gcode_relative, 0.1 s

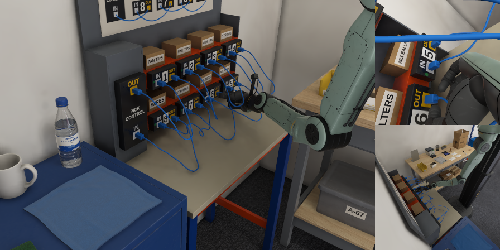R 710 -237 97, 94 31 -15, 23 -88 -42, 16, tips 22 32 129, 23 82 131, 8 52 88, -13 48 79. Base. Camera -176 830 714, 63 -61 -48, -69 -72 2

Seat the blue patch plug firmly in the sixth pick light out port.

G91 G1 X-2.2 Y-0.2 Z2.1 A0.0 B0.0 C0.0 S14.9
